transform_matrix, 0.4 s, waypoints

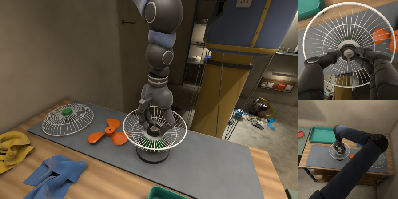R 775 -269 138, -1 1 -100, -24 -97 0, 39, tips 0 -31 176, 15 31 178, -15 30 178. Base. Camera 1147 -139 490, -79 -34 -51, -41 91 4
matrix: 0.970 -0.244 -0.012 0.775 -0.244 -0.970 0.007 -0.269 -0.014 -0.004 -1.000 0.138; gripper: 0.039; thumb: 0.000 -0.031 0.176; index: 0.015 0.031 0.178; middle: -0.015 0.030 0.178
base: 0.000 0.000 0.000

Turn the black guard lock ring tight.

matrix: 0.492 -0.871 -0.011 0.777 -0.871 -0.492 0.006 -0.271 -0.010 0.007 -1.000 0.138; gripper: 0.024; thumb: 0.000 -0.013 0.171; index: 0.015 0.017 0.175; middle: -0.015 0.018 0.175
